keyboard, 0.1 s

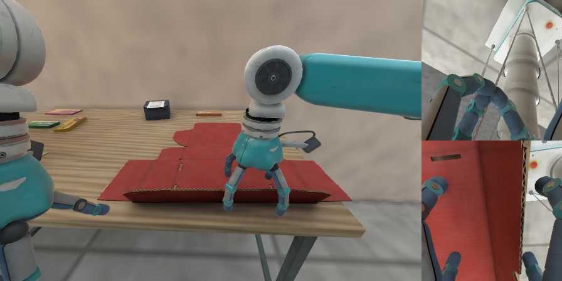R 81 235 233, 1 100 0, -77 1 -64, 113, tips 0 -63 123, 63 0 123, 0 63 123, -63 0 123. L -187 185 57, -9 95 -29, 26 31 92, 96, tips 0 102 103, 5 0 116, 0 -7 117, -5 0 116. Base. Head -2 28. Camera 1066, 0 47 88, 100 0 0

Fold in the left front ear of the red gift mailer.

R> r2 x1 L> x15
